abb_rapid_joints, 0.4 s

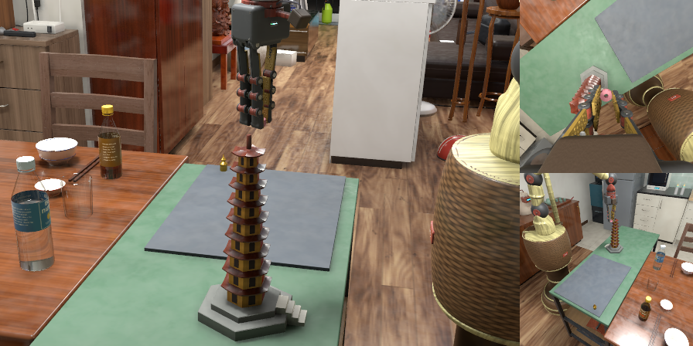R joints -27 7 25 89 0 59 58, 531 258 341, 0 -1 -100, -50 -86 0, 22. Torso joints 227. Base. Camera 337 1301 649, 17 -92 -37, -98 -19 2
MoveAbsJ [-27.4,6.8,25.3,88.6,-0.4,58.9,57.9], vmax, fine, tool0;
g_MoveTo 22.3;
Set_torso [226.6];
Set_base [0.0,0.0,0.0];

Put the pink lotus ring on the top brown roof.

MoveAbsJ [-33.3,11.5,22.3,82.0,0.1,63.8,63.6], vmax, fine, tool0;
g_MoveTo 16.7;
